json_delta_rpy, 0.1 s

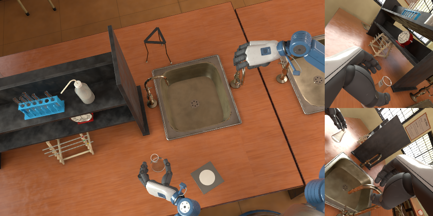R 599 -625 315, 41 -3 -91, 72 63 30, 35, tips 22 39 177, 29 95 178, 6 95 178, -18 96 173, -39 99 155. L 745 -33 140, 62 -69 -37, -74 -67 0, 80, tips 21 -16 177, 30 -117 178, 6 -117 178, -18 -118 173, -39 -121 155. Camera 358 169 1611, 32 -29 -90, -83 -55 -12

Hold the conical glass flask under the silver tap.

{"right": {"position": {"x": 0.4, "y": 0.1, "z": -1.3}, "grip": 0.19, "thumb": {"thumb_x": 0.1, "thumb_y": 1.6, "thumb_z": 0.0}, "index": {"index_x": 0.0, "index_y": -1.6, "index_z": 0.0}, "middle": {"middle_x": 0.0, "middle_y": -1.6, "middle_z": 0.0}, "ring": {"ring_x": 0.0, "ring_y": -1.6, "ring_z": 0.0}, "little": {"little_x": 0.0, "little_y": -1.5, "little_z": 0.0}}, "left": {"position": {"x": 3.5, "y": -4.8, "z": -2.9}, "grip": 0.59}}
